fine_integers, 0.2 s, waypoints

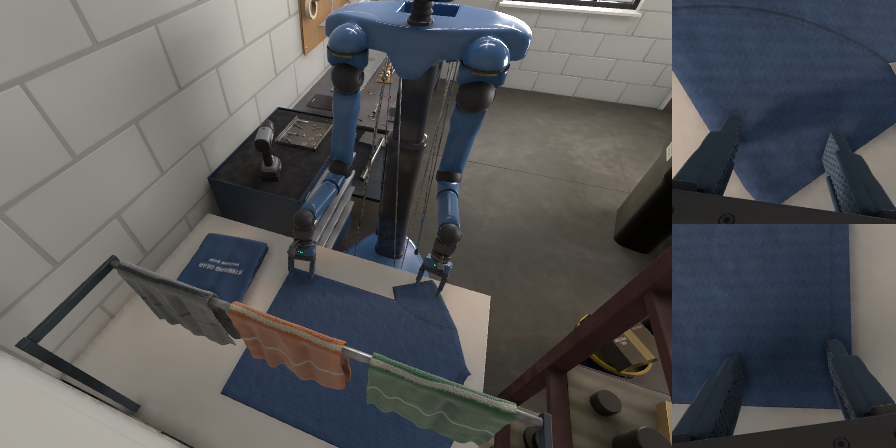R 570 -225 842, 46 8 -88, 17 -98 1, 70. L 461 238 842, 46 -8 -88, -17 -98 0, 70. Base. Camera 1180 174 1902, -63 -26 -74, -36 93 -2
57020,-22483,84225,-30020,-2645,-7494,7000,46062,23833,84207,29964,-2620,7436,7000,0,0,0

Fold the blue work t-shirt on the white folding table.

56965,-22494,83909,-30021,-2646,-7497,7000,46074,23837,83855,29962,-2625,7451,7000,6,13,-2
